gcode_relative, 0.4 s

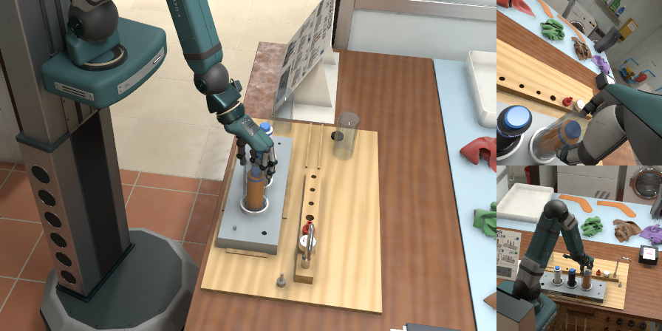R 514 -56 176, 0 0 -100, 99 -15 0, 38, tips 18 12 124, 12 86 125, 6 45 69. Base. Camera 923 -1009 1096, -31 68 -66, 90 43 3

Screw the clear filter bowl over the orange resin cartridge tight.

G91 G1 X-0.3 Y-0.4 Z-0.7 A0.0 B0.0 C0.0 S28.2
M100 (thumb) -28.1 9.7 -1.3
M100 (index) 27.3 -8.2 0.3
